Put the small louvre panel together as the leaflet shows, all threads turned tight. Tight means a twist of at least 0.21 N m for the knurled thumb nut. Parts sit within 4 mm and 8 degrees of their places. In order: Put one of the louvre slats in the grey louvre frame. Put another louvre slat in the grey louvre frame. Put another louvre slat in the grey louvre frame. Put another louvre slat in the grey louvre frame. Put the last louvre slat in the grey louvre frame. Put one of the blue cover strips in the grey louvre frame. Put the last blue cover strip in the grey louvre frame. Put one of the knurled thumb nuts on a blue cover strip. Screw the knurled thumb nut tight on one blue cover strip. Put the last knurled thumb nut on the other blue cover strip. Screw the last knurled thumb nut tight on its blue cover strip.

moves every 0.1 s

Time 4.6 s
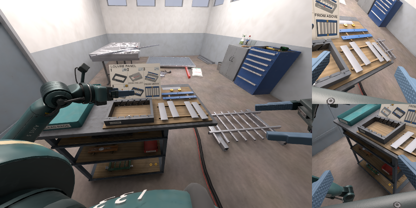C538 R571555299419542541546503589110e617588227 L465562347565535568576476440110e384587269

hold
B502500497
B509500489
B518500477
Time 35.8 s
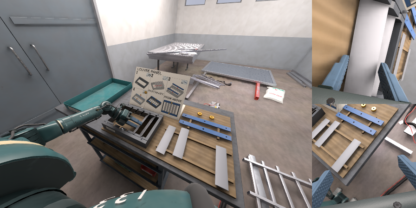C538 R616567273472570566593504536110e616586190 L472627355579561495558423473051e392578294

L491474500501500501500
L501465497502500503500
L517466490504500507500
L531474483505499512500
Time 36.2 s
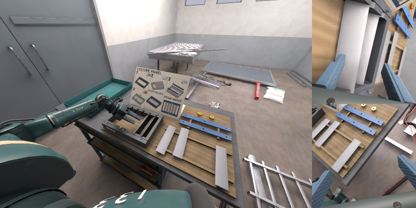C538 R616567273472570566593504536110e616586190 L472615353576565497562427470062e388571294

L540480478506499514500
L542483477507499515500
L542487476507500515500
L542491477507500515500
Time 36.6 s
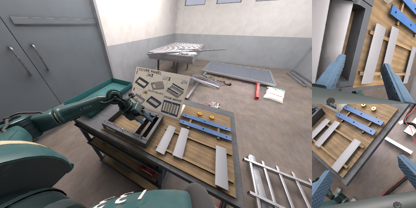C538 R616567273472570566593504536110e616586190 L489608344560580505576445465062e393570301

L543496477508499516500
L543501477508499516500
L543507477508499516500
L542512477508499516500
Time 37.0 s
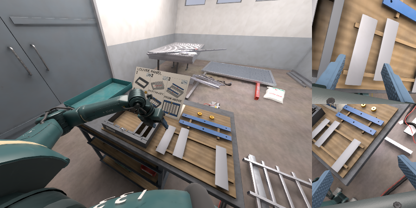C538 R616567273472570566593504536110e616586190 L507608334541590515586468460062e412574313

L541516477507499515500
L540519477507499515500
L540520477507499515500
L538519478507500514500
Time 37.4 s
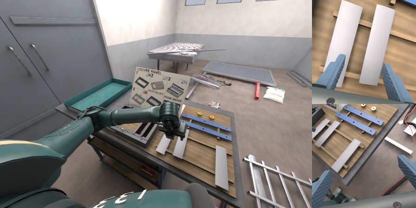C538 R616567273472570566593504536110e616586190 L524616325520595525591492459062e440578319

L524512486505500509500
hold
L500500500
hold
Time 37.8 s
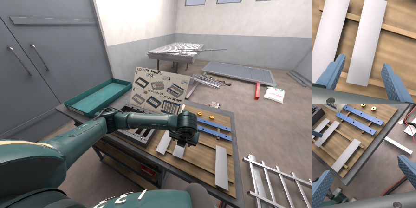C538 R616567273472570566593504536110e616586190 L530619321512595530591501459062e451578319

L501502502
L505511512
L509520522499501499500
L511524525
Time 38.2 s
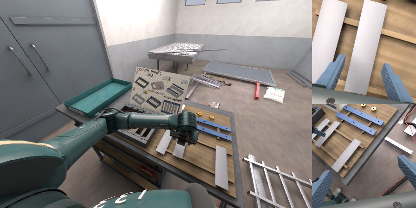C538 R616567273472570566593504536110e616586190 L532623326513595529591500459062e451579319

L510523522
L507519514
L504515508501500499460
L502510504501500499460
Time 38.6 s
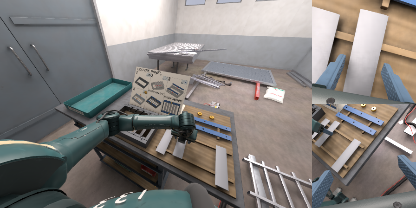C538 R616567273472570566593504536110e616586190 L535631332514595529591499458057e452581318

L500505501500500500460
L500502499500500500460
L499501499500500500490
L499501499500500500490
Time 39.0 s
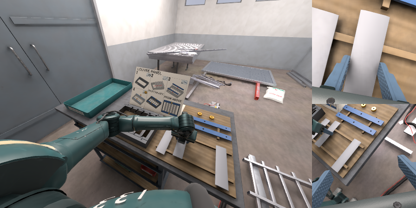C538 R616567273472570566593504536110e616586190 L535632333514594529591499458047e452582318

L499501500499500500490
L500501500
hold
hold
L500493500
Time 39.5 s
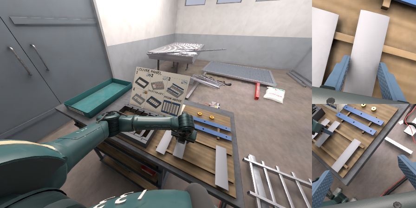C538 R616567273472570566593504536110e616586190 L535632333514595529591499458047e452582318

L498484500
L490472503499500497500
L480468506497501493500
L466474510494502489500
